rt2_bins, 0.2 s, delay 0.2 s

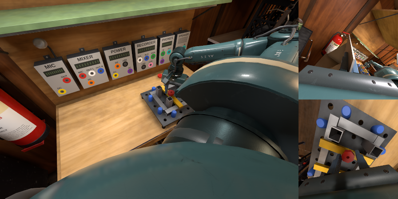R 290 -476 105, 0 0 -100, 95 30 0, 43. L 293 539 408, 70 -71 -1, -62 -62 48, 3. Base. Head -49 48. Camera 81 -59 551, 44 -50 -74, -75 -66 0

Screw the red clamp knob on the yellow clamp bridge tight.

0 128 128 128 128 128 218 155 128 128 128 128 128 128 254 128 128 128 128 128
